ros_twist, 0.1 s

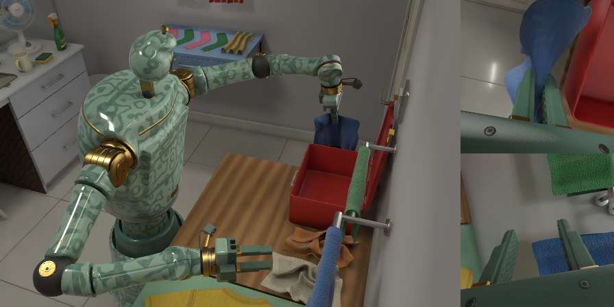R 592 -338 221, 91 40 -3, 3 1 100, 46. L 657 347 198, 20 9 -98, -2 -100 -10, 7. Base. Camera 752 -948 1026, -29 74 -61, 94 34 -4

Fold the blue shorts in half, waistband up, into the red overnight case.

right_twist: {linear: {x: 0.000, y: 0.000, z: 0.000}, angular: {x: 0.00, y: 0.00, z: 0.00}}
right_gripper: {position: 0.046}
left_twist: {linear: {x: 0.048, y: -0.007, z: -0.045}, angular: {x: 0.18, y: 0.00, z: 0.00}}
left_gripper: {position: 0.004}
cmd_vel: {linear: {x: 0.000, y: 0.000}, angular: {z: 0.00}}
